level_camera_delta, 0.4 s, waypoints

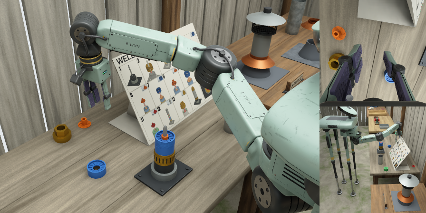R -173 587 899, 7 99 9, 85 -1 -52, 40. Base. Camera 740, 1 56 83, 100 -2 0

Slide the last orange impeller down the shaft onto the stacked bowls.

R419591585507464499500 B500500500
